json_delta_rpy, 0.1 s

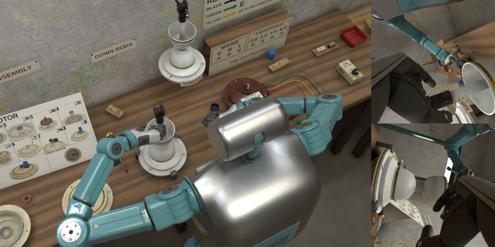R 424 -75 1000, 68 65 -33, -51 75 42, 17, tips 17 23 106, 17 67 108, 6 43 74. L 380 162 1170, 71 -49 -51, 54 84 -5, 33, tips 15 -14 125, 15 -79 126, 6 -43 74. Base. Camera -373 444 2452, 47 -26 -84, -46 -89 1

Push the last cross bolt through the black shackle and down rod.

{"right": {"position": {"x": 0.3, "y": -10.6, "z": -4.2}, "rotation": {"roll": -1.4, "pitch": 3.3, "yaw": -3.5}, "grip": 0.14, "thumb": {"thumb_x": 0.1, "thumb_y": 2.7, "thumb_z": 0.0}}, "left": {"position": {"x": 7.0, "y": 16.0, "z": -11.1}, "rotation": {"roll": 0.9, "pitch": 4.2, "yaw": 2.9}, "grip": 0.22, "thumb": {"thumb_x": 0.0, "thumb_y": -4.9, "thumb_z": 0.0}, "index": {"index_x": 0.0, "index_y": 6.0, "index_z": 0.0}}}
